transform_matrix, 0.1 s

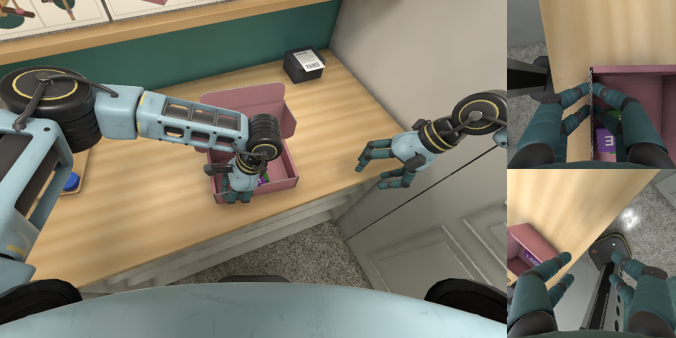R 386 -293 116, 3 37 -93, -49 -81 -34, 54, tips 19 -35 131, 19 35 131, -19 35 131, -19 -35 131. L 357 54 55, -7 34 -94, 98 20 0, 0, tips 19 6 130, 19 -7 131, -19 -6 130, -19 7 131. Base. Head 0 60. Camera 121 -2 583, 50 0 -86, 0 -100 0
right matrix: 0.873 -0.487 0.034 0.386 -0.464 -0.807 0.366 -0.293 -0.150 -0.335 -0.930 0.116; gripper: 0.054; thumb: 0.019 -0.035 0.131; index: 0.019 0.035 0.131; middle: -0.019 0.035 0.131; ring: -0.019 -0.035 0.131
left matrix: -0.190 0.979 -0.074 0.357 0.919 0.204 0.337 0.054 0.345 -0.004 -0.939 0.055; gripper: 0.000; thumb: 0.019 0.006 0.130; index: 0.019 -0.007 0.131; middle: -0.019 -0.006 0.130; ring: -0.019 0.007 0.131
base: 0.000 0.000 0.000
head: -0.001 1.040

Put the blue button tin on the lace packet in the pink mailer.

right matrix: 0.873 -0.486 0.035 0.386 -0.464 -0.806 0.367 -0.293 -0.150 -0.336 -0.930 0.116; thumb: 0.018 -0.035 0.131
left matrix: -0.120 0.992 -0.041 0.356 0.934 0.126 0.334 0.027 0.337 0.002 -0.942 0.056; thumb: 0.019 -0.008 0.122; index: 0.019 0.017 0.116; middle: -0.019 0.016 0.117; ring: -0.019 -0.017 0.117
